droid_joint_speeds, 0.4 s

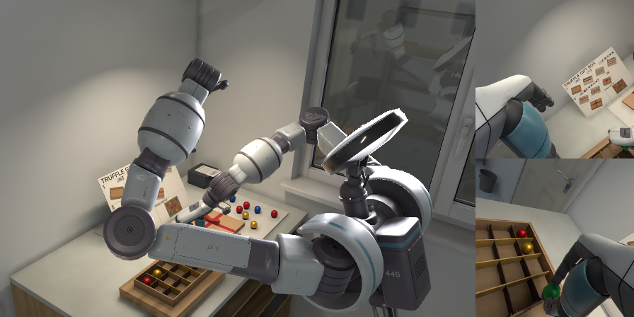R joints 127 30 -117 113 -119 38 -129, 664 71 983, 4 0 -100, 66 75 2, 12, tips 22 36 154, 23 81 155, 9 55 83. L joints 122 45 -49 111 78 -115 56, 620 191 1435, 0 0 -100, -100 0 0, 119, tips 21 14 152, 30 -130 154, 6 -130 154. Torso joints 477. Base. Camera -295 1077 1971, 55 -72 -42, -77 -63 7

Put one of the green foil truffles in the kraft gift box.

[-0.07, -0.33, 0.05, -0.31, 0.18, -0.12, -0.22, 1.00, 0.000, 0.000, 0.000, 0.000, 0.000, 0.000, 0.000, 0.000, 0.000, 0.01, -0.01, 0.00, 0.00, 0.00, -0.01, 0.00, 0.00, 0.000, 0.000, 0.000, 0.000, 0.000, 0.000, 0.000, 0.000, 0.000, -0.001, 0.000, 0.000, 0.000]
